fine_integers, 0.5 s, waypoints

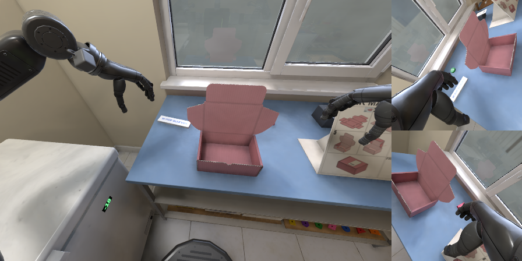R 431 -340 274, 0 1 -100, 92 40 0, 78, tips 14 0 125, 21 93 125, 4 93 126, -13 93 122, -28 95 107. L 491 237 274, 2 0 -100, -76 65 -1, 77, tips 15 -1 125, 21 -93 125, 4 -93 125, -13 -94 122, -27 -94 108. Base. Head 6 38. Camera 139 9 520, 70 8 -71, 11 -99 -1
43121,-33973,27408,-17231,-26200,-90,7841,1448,-10,12456,2083,9334,12534,386,9328,12553,-1260,9343,12186,-2806,9456,10708,49145,23668,27364,-13135,28356,-103,7736,1461,-68,12482,2139,-9289,12531,378,-9320,12531,-1268,-9392,12163,-2723,-9357,10760,0,0,0,1064,6644

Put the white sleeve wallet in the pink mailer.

43234,-33960,14139,-17215,-26196,-59,7801,1454,-2,12459,2079,9351,12532,393,9287,12544,-1256,9342,12179,-2817,9457,10708,49289,23654,14015,-13155,28422,-47,7732,1466,-70,12483,2135,-9307,12529,382,-9337,12532,-1264,-9408,12162,-2746,-9496,10755,8,-2,1,1064,6644
